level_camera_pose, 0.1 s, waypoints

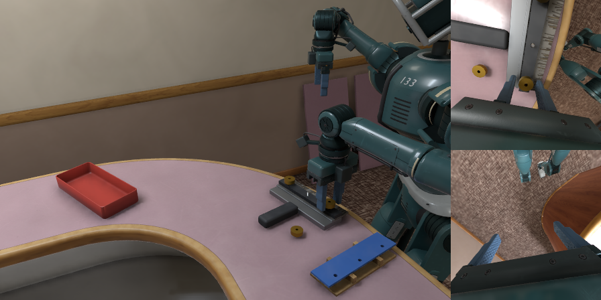R 295 413 1250, 0 100 0, -5 0 -100, 110. L 221 542 776, 0 100 1, 87 0 50, 40. Base. Camera 590, -2 45 89, 100 5 0
R574603562500600500495500400110 L555635444500600501587500550040 B500500500

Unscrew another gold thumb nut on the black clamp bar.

L555636444500600501593501463040 B500499500
